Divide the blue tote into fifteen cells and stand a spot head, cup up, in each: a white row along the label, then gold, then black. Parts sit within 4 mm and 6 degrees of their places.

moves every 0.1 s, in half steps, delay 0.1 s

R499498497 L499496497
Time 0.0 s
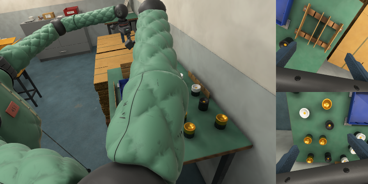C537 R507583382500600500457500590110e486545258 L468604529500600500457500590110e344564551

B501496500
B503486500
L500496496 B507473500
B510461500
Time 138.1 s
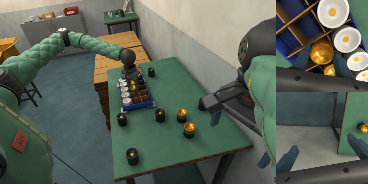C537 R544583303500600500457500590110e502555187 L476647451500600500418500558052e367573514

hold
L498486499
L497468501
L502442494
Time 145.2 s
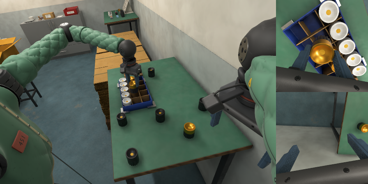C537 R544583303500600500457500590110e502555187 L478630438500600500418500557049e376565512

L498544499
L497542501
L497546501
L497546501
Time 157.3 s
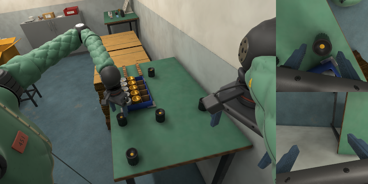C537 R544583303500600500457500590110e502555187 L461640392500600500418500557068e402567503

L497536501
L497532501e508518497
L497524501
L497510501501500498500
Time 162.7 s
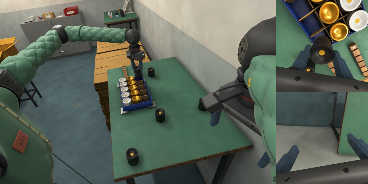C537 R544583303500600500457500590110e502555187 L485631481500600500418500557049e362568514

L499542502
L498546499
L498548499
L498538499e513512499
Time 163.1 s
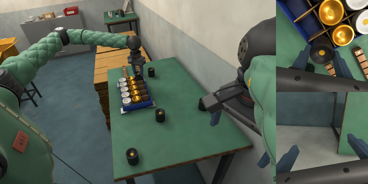C537 R544583303500600500457500590110e502555187 L485641481500600500418500557049e363572514

L498524499
L498510499
hold
hold
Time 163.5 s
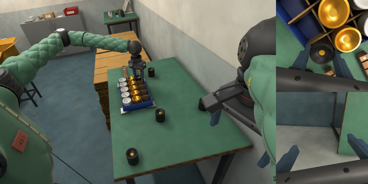C537 R544583303500600500457500590110e502555187 L485647481500600500418500557049e364573514

hold
L498500499500500500519
hold
hold
hold
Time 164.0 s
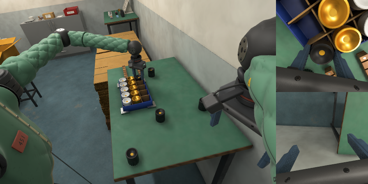C537 R544583303500600500457500590110e502555187 L485648481500600500418500557063e364574514

L498492499
L499476502
L505458509
L531454530
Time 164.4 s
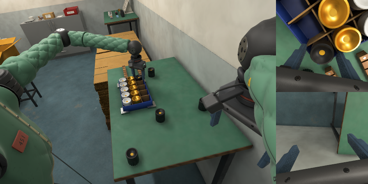C537 R544583303500600500457500590110e502555187 L485646481500600500418500557068e363573514

L557462555e551488491
L571478569e568494488
L572488570e569498486
L566496565e567504485
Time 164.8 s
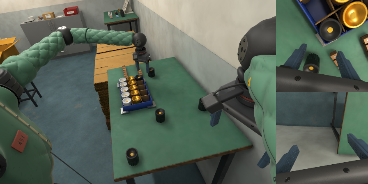C537 R544583303500600500457500590110e502555187 L495639491500600500418500557068e370571513

L552496552e558504486
L533498534e544504488
L518500519
L507498509
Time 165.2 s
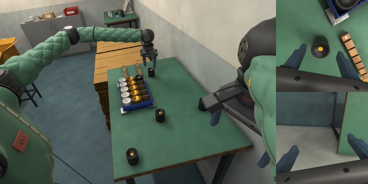C537 R544583303500600500457500590110e502555187 L507639502500600500418500557068e380571511

hold
hold
hold
L498512499
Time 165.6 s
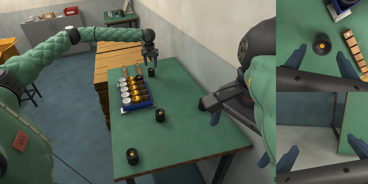C537 R544583303500600500457500590110e502555187 L508639503500600500418500557068e381571511

L497524501
L497534501
L499534502
L500528500
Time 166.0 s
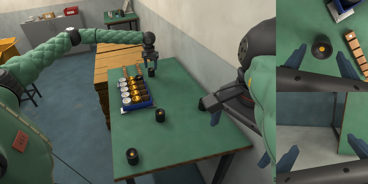C537 R544583303500600500457500590110e502555187 L508646504500600500418500557068e382574511

L498518499
hold
hold
L498496499
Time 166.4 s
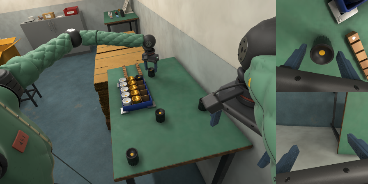C537 R544583303500600500457500590110e502555187 L508648504500600500418500557068e382575511

L498498499
L498498499500500500460
L498498499500500500460
L498496499500500500460
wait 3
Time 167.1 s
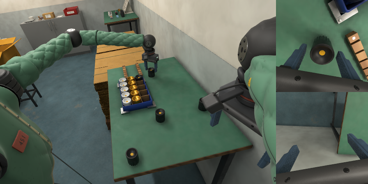C537 R544583303500600500457500590110e502555187 L508648504500600500418500557067e382575511

L498498499500502500460
L498498499500500500490
L498494499500500500490
L498480499500500500490
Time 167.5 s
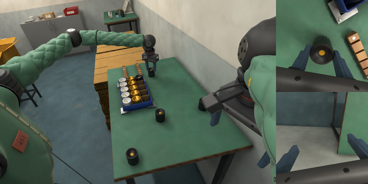C537 R544583303500600500457500590110e502555187 L508648504500600500418500557049e382575511

L497460497e510484496
L489434485e501474498
L478420469e496476500
L467428449e488476502
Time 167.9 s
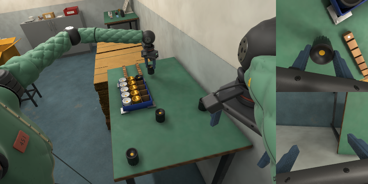C537 R544583303500600500457500590110e502555187 L507639502500600500418500558049e381571511

L458446430
L454466420
L451478416
L450490413
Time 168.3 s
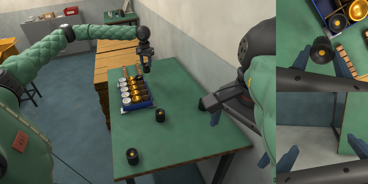C537 R544583303500600500457500590110e502555187 L498630487500600501418500557049e375567512

L451496416e493498501
L458500430
L466500442
L479504463
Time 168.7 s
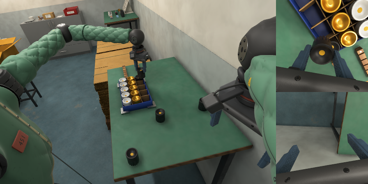C537 R544583303500600500457500590110e502555187 L489629470500600501418500557049e369566513

L487506479
L493506491
hold
hold
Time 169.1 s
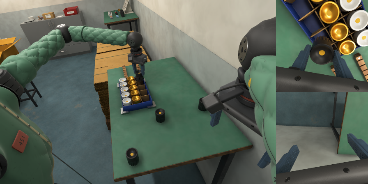C537 R544583303500600500457500590110e502555187 L487631467500600500418500557049e369567513

hold
L497512501
L497530501
L497540501
L497542501e516514498
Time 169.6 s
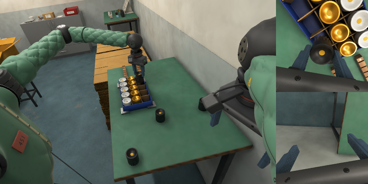C537 R544583303500600500457500590110e502555187 L487635467500600500418500557049e369569513

L498546499e516516498
L498544499e516516498
L498540499
L498524499
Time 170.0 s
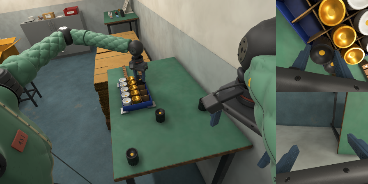C537 R544583303500600500457500590110e502554187 L487644467500600500418500557049e370572513

L497512501
hold
hold
hold
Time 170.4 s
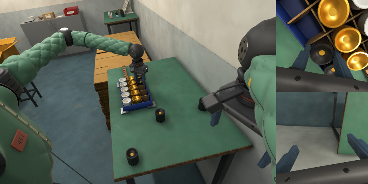C537 R544583303500600500457500590110e502554187 L487647467500600500418500558049e370573513

L498498499
L498500499500500500519
hold
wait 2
L498492499
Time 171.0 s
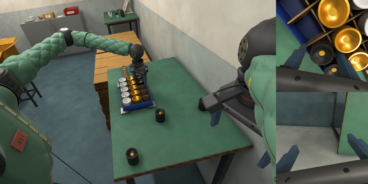C537 R544583303500600500457500590110e502554187 L487648467500600500418500558068e370573513

L498476499
L498454499
L501426498
L510408491e519470495
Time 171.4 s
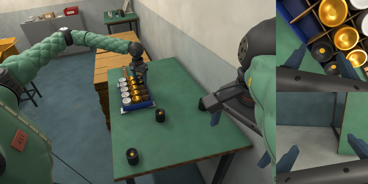C537 R544583303500600500457500590110e502554187 L487643467500600500418500557068e370572513

L535418474e549466488
L559450453500502500500
L577478441
L586488436500502500500
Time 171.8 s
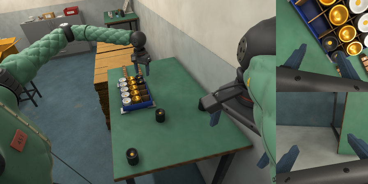C537 R544583303500600500457500590110e502554187 L494629462500600500419500558068e378566511

L586496436e610496462
L584496436501502498500e607496458
L584496436501502498500e610500451
L584498436499504497500e604504449
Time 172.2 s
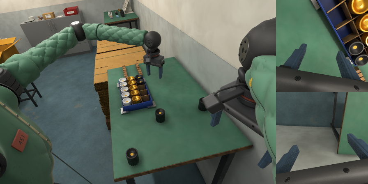C537 R544583303500600500457500590110e502554187 L513628449500600500419500559068e398564504

L584500436
L585496438
L585498438500502500500
L582496439e600506429
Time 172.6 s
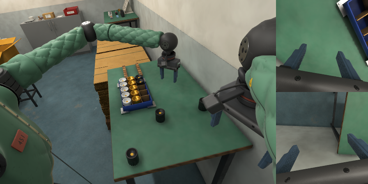C537 R544583303500600500457500590110e502554187 L531628435500600500420500560068e418564494

L584496436501502498500e597502424
L584496436501502498500e592508422
L586496436e590512417
L586498436499502497500e593514409
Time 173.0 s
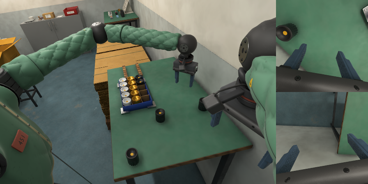C537 R544583303500600500457500590110e502554187 L549628422500600500421500562068e436564480

L581506441501502498500e581520411
L573518446501502498500e577526411
L550536460e558532431
L523548482
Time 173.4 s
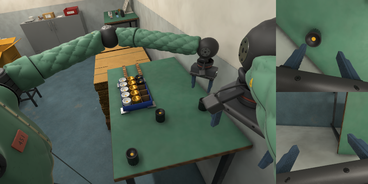C537 R544583303500600500457500590110e502554187 L567630409499600500422500563068e452566463

L505542498
L500530500
L497512501
hold
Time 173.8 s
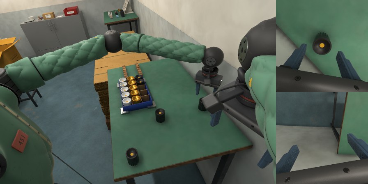C537 R544583303500600500457500590110e502554187 L570639407500600500422500563068e455571460

hold
hold
hold
hold
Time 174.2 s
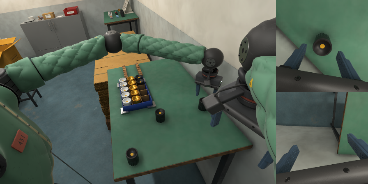C537 R544583303500600500457500590110e502554187 L570639406500600500422500563068e455571460

L497496503
L497496503
hold
hold
L497510503
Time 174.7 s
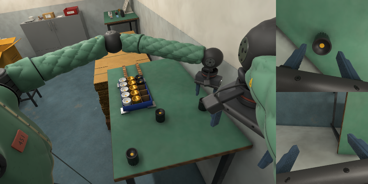C537 R544583303500600500457500590110e502554187 L570639407500600500422500563068e455571460

L497524503
L497534503
L497534501
L497528501
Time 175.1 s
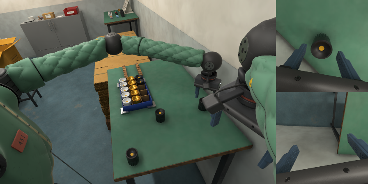C537 R544583303500600500457500590110e502554187 L570645407500600500422500563068e455574460

L497518501e513516484
hold
hold
hold
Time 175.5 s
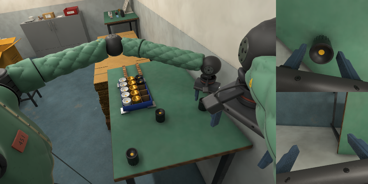C537 R544583303500600500457500590110e502554187 L570648407500600500422500563068e455575460

hold
L497498501500500500460
L498498499500500500460
L498496499500500500460
L497496501500500500490
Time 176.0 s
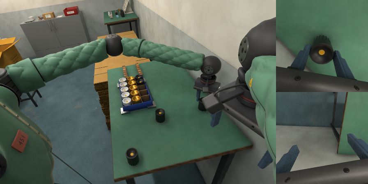C537 R544583303500600500457500590110e502554187 L570648407500600500422500563049e455576460

L497492501498500499490
L496476500498500499490
L492454503
L477430512
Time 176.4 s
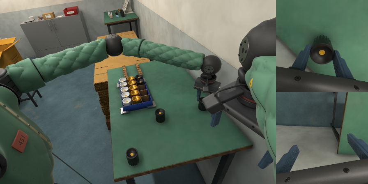C537 R544583303500600500457500590110e502554187 L570647407500600500422500563049e455575460

L458418523e481464524
L434428537e461468546
L419446548500498500500e446478560
L409470555e438490565
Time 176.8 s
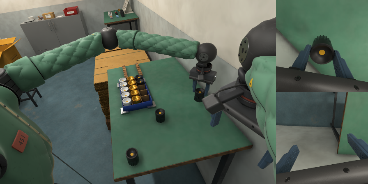C537 R544583303500600500457500590110e502554187 L563633411501600500422501563049e448567468

L405484555499498502500e437494562
L403492554499498502500
L403496554499498502500
L401498558499496502500
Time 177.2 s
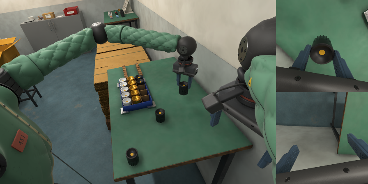C537 R544583303500600500457500590110e502554187 L541629424501600500421501561049e427564487

L403498554e425508553
L402498556500498500500e422502550
L402498556500498500500e420500546
L401498558499496502500
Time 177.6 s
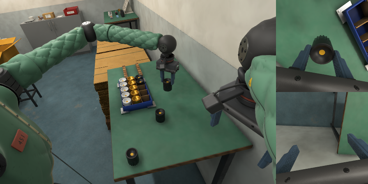C537 R544583303500600500457500590110e502554187 L524628434501600500420501560049e413564497

L405498555499496502500
L405498555
L408500552502498501500
L420500546e429504524
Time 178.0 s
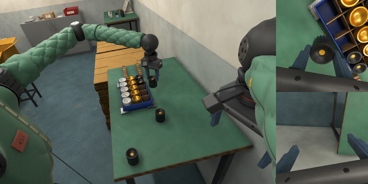C537 R544583303500600500457500590110e502554187 L504629445501600500419501558049e393565506

L432500538
L455502524
L475506513
L489504506
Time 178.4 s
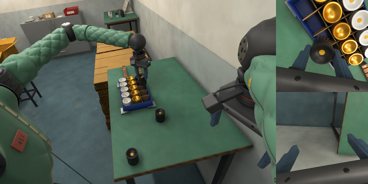C537 R544583303500600500457500590110e502554187 L491629453500600500418500558049e378565511

hold
hold
hold
hold
hold
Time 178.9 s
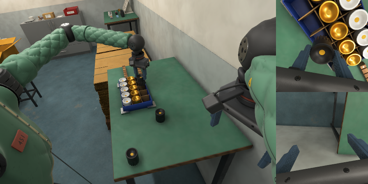C537 R544583303500600500457500590110e502554187 L489630454500600500418500558049e377566511

L498498499
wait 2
L498496499
hold
L498500499
L497514501
L499530502
L499540502
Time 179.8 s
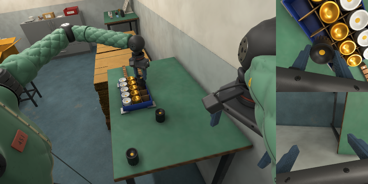C537 R544583303500600500457500590110e502554187 L490631454500600500418500558049e377566511

L498544499
L496546498e514518497
L496546498e517518496
L498538499e514516497
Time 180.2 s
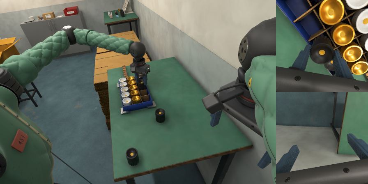C537 R544583303500600500457500590110e502554187 L490641454500600500418500558049e378570511

L497526501
L497512501
hold
hold
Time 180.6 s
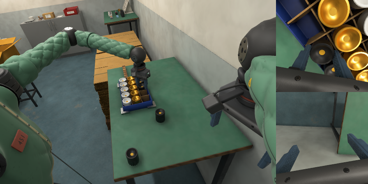C537 R544583303500600500457500590110e502554187 L490648454500600500418500558049e379572511

L498498499498500499500
hold
L497500501498500499519
hold
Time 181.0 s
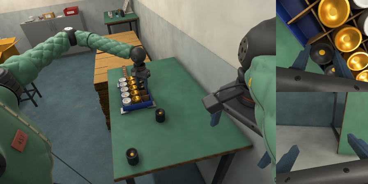C537 R544583303500600500457500590110e502554187 L490647454500600500418500558049e378572511

hold
L498498499
L498492499
L498476499
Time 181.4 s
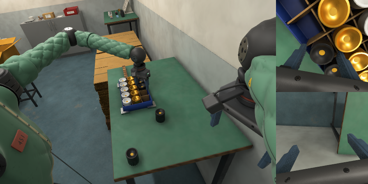C537 R544583303500600500457500590110e502554187 L490648454500600499418500558068e378573511

L498456499
L503430488
L507418473
L519436441e555470482
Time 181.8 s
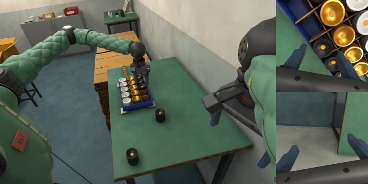C537 R544583303500600500457500590110e502554187 L490637452500600499418501558068e378570511

L528470414
L533490401
L533498397
L532498399e595494460
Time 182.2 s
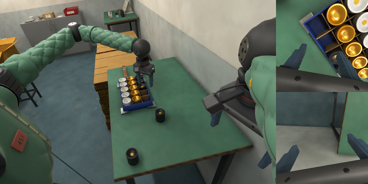C537 R544583303500600500457500590110e502554187 L497631434500600500418500558068e391565507

L533496397
L533494397
L530498398
L532500400e590504447
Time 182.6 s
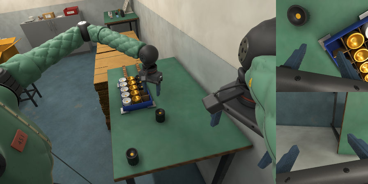C537 R544583303500600500457500590110e502554187 L504631413500600500418500558068e409564499

L531504407e587504444
L524518423e570510454
L515532450
L507534475
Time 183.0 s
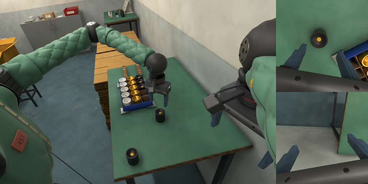C537 R544583303500600500457500590110e502554187 L510634395500600500418500558068e425564489

L501524492
L498512499
hold
L497498501
